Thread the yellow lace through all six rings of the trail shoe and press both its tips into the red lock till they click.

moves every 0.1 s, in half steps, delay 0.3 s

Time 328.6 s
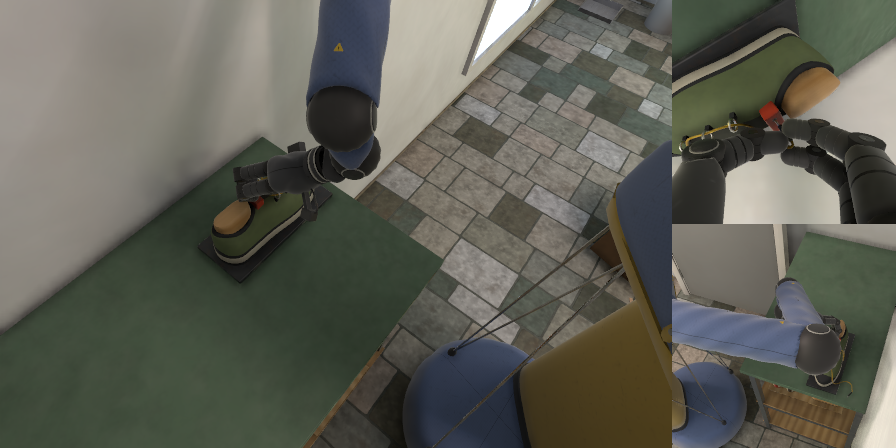C558 R469664372432569525429445456000t500493658i515507661m485508658e519539439

R500496496t500503498i500495498m500501501
R500498496
R502500496t500502498m500501500
R504500496m500501500
hold
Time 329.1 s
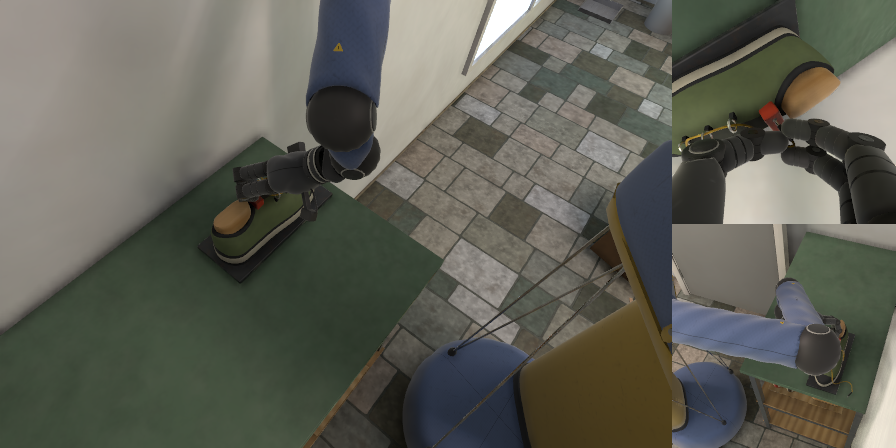C558 R469664372432569525429445456000t500493658i515507661m485508658e519539439

R504500496i500496498
hold
hold
Rt500503499
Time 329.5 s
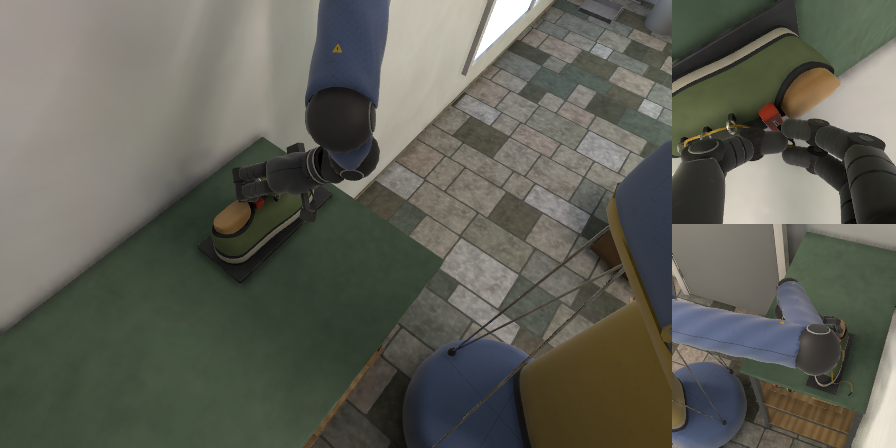C558 R469664372432569525429445456000t500492658i515506661m485509659e519539439

hold
hold
R504496498
R504494498
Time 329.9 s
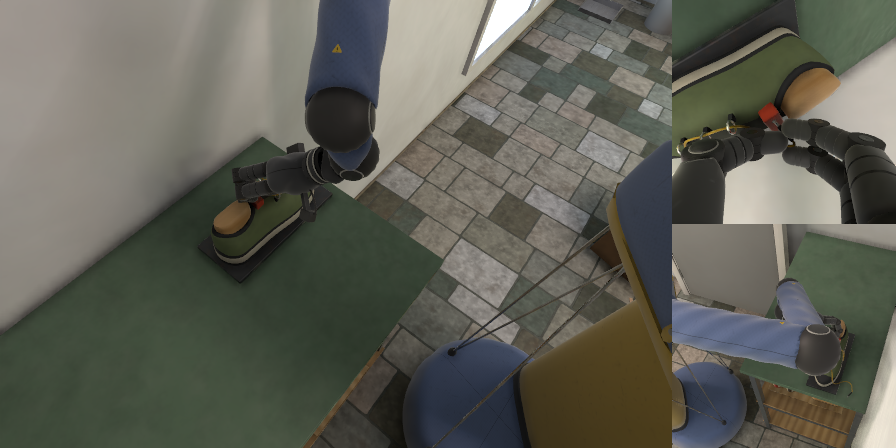C558 R469664372432569525429445456000t500493658i515507660m485509659e519539439

R502494498
R498494498
R496496500
R498496500
